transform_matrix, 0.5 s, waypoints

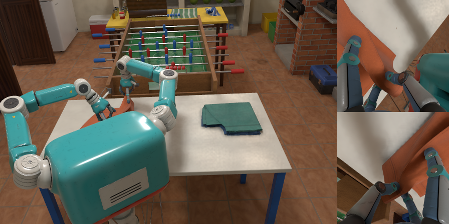R 597 -367 127, 12 -6 -99, 50 86 0, 2, tips 0 8 117, 75 0 122, 0 23 120, -75 0 122. L 301 -138 209, -26 -43 -86, -44 -75 50, 0, tips 0 -11 117, 75 0 122, 0 -24 121, -75 0 122. Base. Camera -882 255 1055, 71 -43 -56, -54 -84 -5
right matrix: -0.856 0.503 0.118 0.597 0.499 0.864 -0.063 -0.367 -0.133 0.005 -0.991 0.127; gripper: 0.002; thumb: 0.000 0.008 0.117; index: 0.075 0.000 0.122; middle: 0.000 0.023 0.120; ring: -0.075 0.000 0.122
left matrix: 0.863 -0.435 -0.257 0.301 -0.506 -0.747 -0.432 -0.138 -0.004 0.503 -0.864 0.209; gripper: 0.000; thumb: 0.000 -0.011 0.117; index: 0.075 0.000 0.122; middle: 0.000 -0.024 0.121; ring: -0.075 0.000 0.122
base: 0.000 0.000 0.000

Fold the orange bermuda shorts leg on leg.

right matrix: -0.874 0.475 0.103 0.620 0.474 0.880 -0.043 -0.328 -0.111 0.011 -0.994 0.129; gripper: 0.000; thumb: 0.000 0.029 0.095; middle: 0.000 -0.016 0.090
left matrix: 0.866 -0.426 -0.263 0.332 -0.501 -0.743 -0.445 -0.081 -0.006 0.517 -0.856 0.208; thumb: 0.000 -0.032 0.094; middle: 0.000 0.016 0.091; ring: -0.076 0.000 0.122
